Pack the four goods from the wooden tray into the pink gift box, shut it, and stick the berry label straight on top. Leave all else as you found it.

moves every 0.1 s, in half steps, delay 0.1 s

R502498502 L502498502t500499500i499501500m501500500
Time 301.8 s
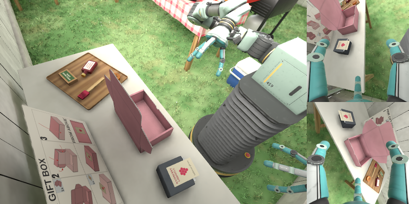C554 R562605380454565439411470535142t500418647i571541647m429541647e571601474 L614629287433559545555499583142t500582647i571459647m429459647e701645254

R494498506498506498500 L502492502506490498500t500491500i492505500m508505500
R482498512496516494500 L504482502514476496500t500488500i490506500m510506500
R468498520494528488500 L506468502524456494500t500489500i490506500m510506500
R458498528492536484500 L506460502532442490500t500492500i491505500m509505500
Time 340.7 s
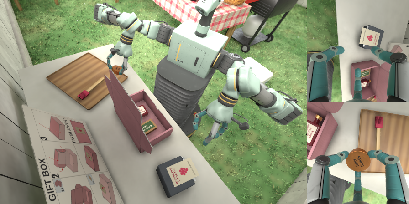C554 R470651409472591468442510581053t500466646i531518646m470518646e442617480 L567640317480590461468456416075t500546646i540477646m460477646e641619338

R540472436502438524500
R544478428504438522500
R546484420506436520500
R550492410512436516500
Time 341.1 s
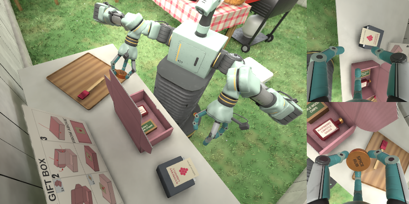C554 R477647396473588460415498552053t500466646i531518646m470518646e445611471 L567640317480590460468456416075t500546646i540477646m460477646e641619338

R554498400516436512500
R558506390518436510500
R562512382518436510500e548504384
R564520378518436510500
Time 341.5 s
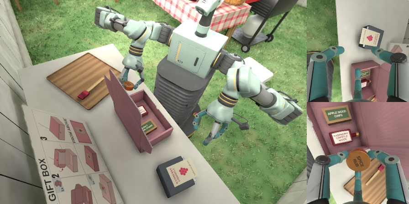C554 R487647377483590460402487513053t500466646i531518646m470518646e451608454 L567640317480590460468456416075t500546646i540477646m460477646e641619338

R566522374518436510500
R566524374518436510500
R564524376518438510500
R556520392516446510500
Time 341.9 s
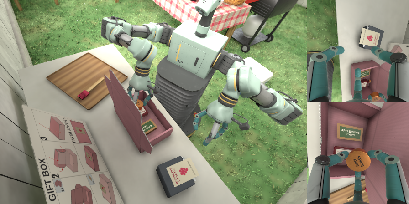C554 R500652353492594467406482471053t500466646i531518646m470518646e463609433 L567640316480590460468456416075t500546646i540477646m460477646e641619338

R544516414512456508500
R526508452506474504500
R510500482
R500496500
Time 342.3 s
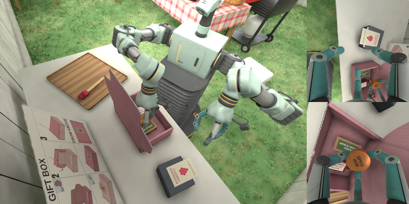C554 R507655339496596473417482447053t500466646i531518646m470518646e478609417 L567640316480590461468456416075t500546646i540477646m460477646e641619338

hold
hold
R500498502
hold
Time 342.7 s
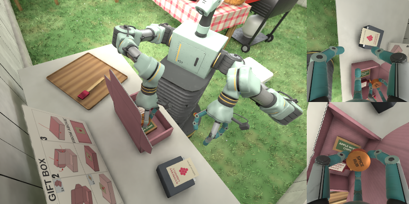C554 R507655339496596473417481447053t500466646i531518646m470518646e478609417 L567640317480590461468456416075t500546646i540477646m460477646e641619338

R498498504
hold
hold
R498498504
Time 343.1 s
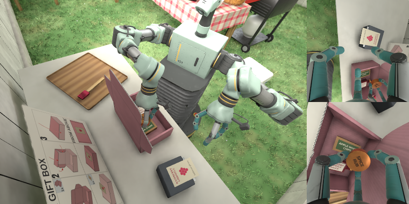C554 R507655339496596473417481447053t500466646i531518646m470518646e478609417 L567640317480590461468456416075t500546646i540477646m460477646e641619338

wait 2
R498508500508498498500
R496522498518498494500
R494538496530498488500
R492548494534498486500
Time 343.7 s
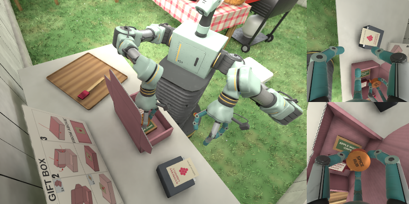C554 R507657339497597477417485446053t500466646i531518646m470518646e479610416 L567640317480590461468456416075t500546646i540477646m460477646e641619338

R494556496532498486500
R496562498524498490500
R496566502514498494500
R498564502
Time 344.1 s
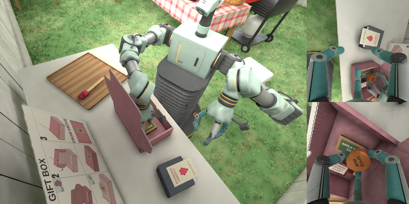C554 R506668338506600497418503444053t500466646i531518646m470518646e487615408 L567640316480590461468456416075t500546646i540477646m460477646e641619338

R498550504
R500532504t500512496i484492495m515492495
R500514504t500504499i495497499m505497499
Rt500499500i501500500m499500500
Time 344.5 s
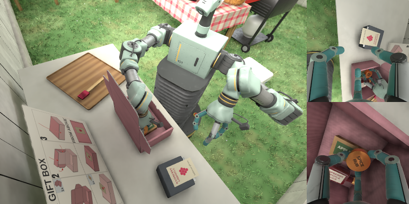C554 R505678338507600500418506443053t500466646i531518646m470518646e487621407 L567640317480590461468456416075t500546646i540477646m460477646e641619338

Rt500498500i502501500m498501500
Rt500497500i503501500m497501500
Rt500496500i503502500m497502500
Rt500496500m496502500
Ri501501500m496503501
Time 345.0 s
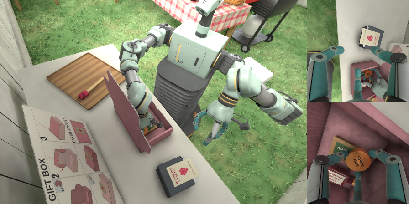C554 R506678338507600500418505443060t500463647i534520647m468519646e487622407 L567640317480590461468456416075t500546646i540477646m460477646e641619338

Rt500499500m496503501
Rm496503501
Rm495503501
hold
Rm495503501
hold
Rt500499500
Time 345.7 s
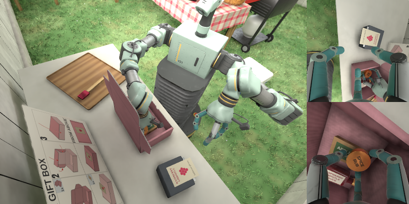C554 R506678338506600500418505443064t500460647i535520647m465521646e487622407 L567640317480590461468456416075t500546646i540477646m460477646e641619338

Rm502499500
Rm503498500
hold
hold
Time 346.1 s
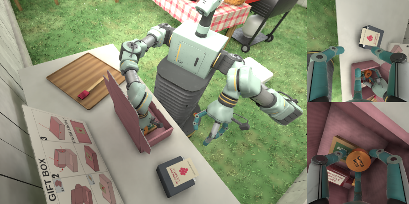C554 R505679338507600500418505443066t500459647i535520647m464521647e486622407 L567640317480590461468456416075t500546646i540477646m460477646e641619338

R500496504
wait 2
R500466504
R502434506496502500500
R506400510482502506500e484450524
R510394518464504514500
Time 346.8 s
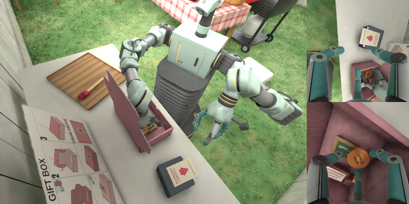C554 R505673338507600499418505443065t500459647i535520647m465521647e487619408 L567640316480590461468456416075t500546646i540477646m460477646e641619338

R504398534454510518500
R494414554452518516500t500501500i499499500m501499500
R472440580462534506500t500504500i495497499m506496499
R454462604474550496500t500502500i498499500m502498500
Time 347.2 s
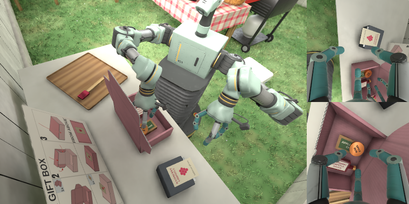C554 R506656342496597474415483450065t500460647i535520647m465521647e475609419 L567640317480590461468456416075t500546646i540477646m460477646e641619338

R440478620482560488500t500504499i494497499m506496499
R434482628484562488500t500501500i499500500m501500500e418514604
R432486628484562488500i501500500m499500500e426516608
R432488626484562488500i500500501m500501500
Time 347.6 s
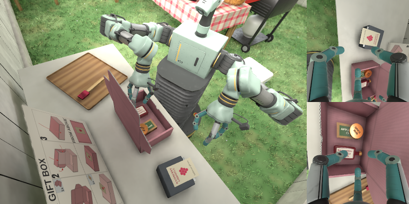C554 R496650362489592462403481484055t500463646i530518646m470517646e459608438 L567640317480590461468456416075t500546646i540477646m460477646e641619338

R430492618484564488500t500501500i501500500m499500500
R428494608486564488500t500501500m501500500
R424500594486564486500t500504499i495497499m505497499
R424504580488562486500t500500501i500500501m500499500
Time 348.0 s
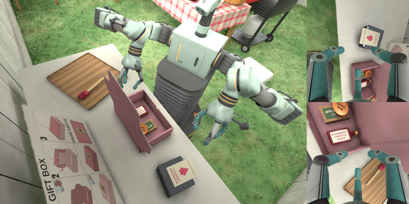C554 R483648383479588458404489525057t500464646i531518646m469518646e448610459 L567640317480590461468456416075t500546646i540477646m460477646e641619338

R424510566492562484500t500500501i500500501
R424512554494562482500t500499501m498501501
R424516544494562480500i501500500
R422518536494562480500
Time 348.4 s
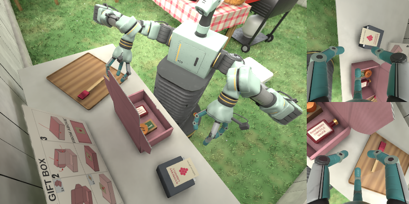C554 R468650396473588462421502561055t500464647i531518647m469517646e444614474 L567640317480590461468456416075t500546646i540477646m460477646e641619338

R420520530494562480500
R418522524494562480500
R416524522494562480500
R418526520494562480500
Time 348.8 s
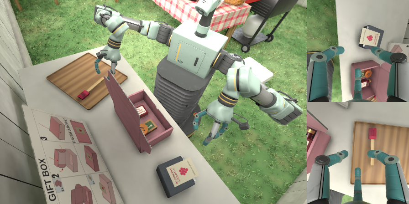C554 R453654402471591470452513587055t500464647i531518647m469518647e442620482 L567640317480590461468456416075t500546646i540477646m460477646e641619338

R428524518494562480500
R438524514494558480500
R452532510504540480500
R462542508512518480500
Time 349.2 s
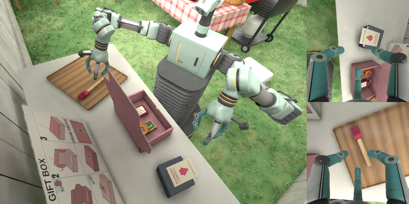C554 R439659406473594477491521597055t500464647i531518647m469518647e441624485 L567640317480590461468456416075t500546646i540477646m460477646e641619338

R478532506512504486500
hold
hold
hold
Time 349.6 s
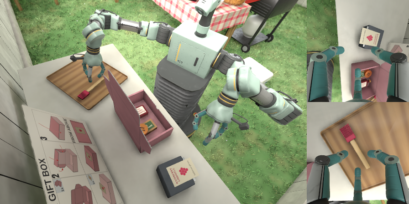C554 R434665407481597485501515599055t500464647i531518647m469518647e440626484 L567640317480590461468456416075t500546646i540477646m460477646e641619338

hold
R502498500
hold
R502498498
R504498498
hold
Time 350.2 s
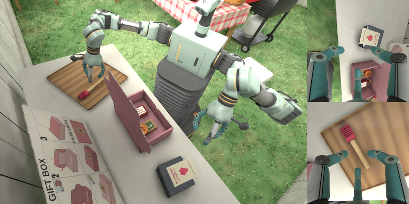C554 R434665407481597485501516599055t500464647i531518647m469518647e440626484 L567640317480590460468456416075t500546646i540477646m460477646e641619338

R502498500
hold
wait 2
R498510498504500494500
R496522494510498486500
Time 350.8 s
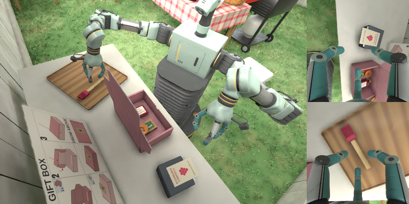C554 R434666406481597485501516599055t500464647i531518647m469518647e440627483 L567640317480590461468456416075t500546646i540477646m460477646e641619338

R492538492516498480500
R490546490518498476500
R490550492518500478500
R492546494514500482500
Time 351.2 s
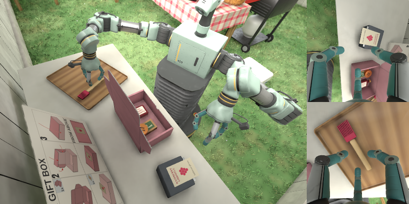C554 R433673405494600495501505600055t500464647i531518647m469518647e441629476 L567640317480590460468456416075t500546646i540477646m460477646e641619338

R496542496
R500538498504498496500
R500532500
R500524502
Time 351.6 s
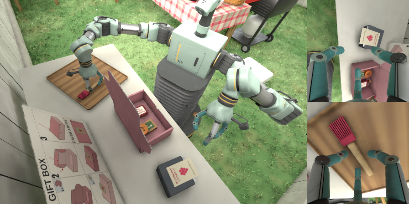C554 R432681404500600500501500600055t500464647i531518647m469518647e441631474 L567640317480590461468456416075t500546646i540477646m460477646e641619338

R500514502
hold
hold
Rt500505500i496498500m504498500
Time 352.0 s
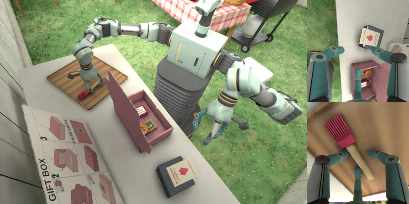C554 R432684404500600500501500600055t500464647i531517647m469518647e440633474 L567640317480590460468456416075t500546646i540477646m460477646e641619338

Rt500506500i495498500m505497500
R502502502t500506500
Rt500506500i495498500m505497500
Rt500506500i496497500m505497500
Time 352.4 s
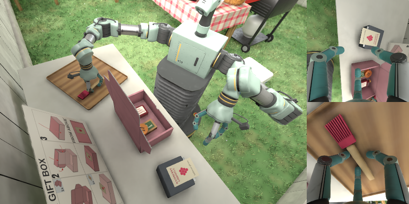C554 R432684404500600500501500600046t500469647i527516647m473516647e440633474 L567640317480590461468456416075t500546646i540477646m460477646e641619338

Rt500506500i496497500m505497500
Rt500507500i496497500m505497500
Rt500507499i495498500m505497500
Rt500507499i495498500m505497500
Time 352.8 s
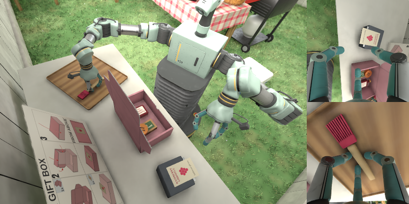C554 R432684404500600500501500600035t500476647i523513647m478513647e440633474 L567640317480590461468456416075t500546646i540477646m460477646e641619338

Rt500507500i495498500m505497500
Rt500503500i495498500m505498500
Rt500499500i500501500m505498500
Ri500500499m506497499
